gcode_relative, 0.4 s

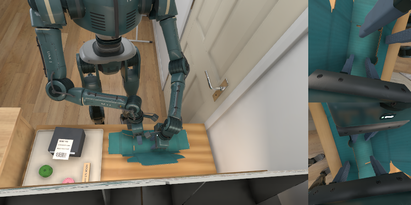R 471 22 44, 35 9 -93, 92 -24 32, 61. L 515 82 17, -6 -24 -97, -96 29 -1, 33. Base. Camera 764 -159 875, -46 32 -83, 36 92 16

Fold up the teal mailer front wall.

T1 G91 G1 X-35.6 Y10.7 Z18.8 A1.3 B4.3 C0.1 S59.6
T2 G91 G1 X0.0 Y0.0 Z0.0 A0.0 B0.0 C0.0 S34.0
